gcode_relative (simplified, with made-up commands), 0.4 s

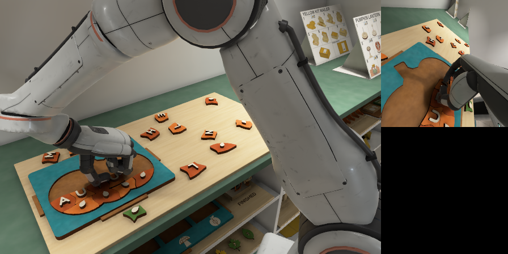R 574 -61 831, 0 -4 -100, -38 -92 4, 6, tips 25 47 155, 26 84 157, 9 64 89, -14 61 80, -31 59 72. Base. Camera 110 336 1313, 43 -75 -50, -87 -49 -3

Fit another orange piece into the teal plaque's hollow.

G91 G1 X0.0 Y1.8 Z-1.3 A0.0 B0.0 C0.0 S7.5
M100 (thumb) -0.6 -7.5 2.3
M100 (index) -0.7 6.7 2.3
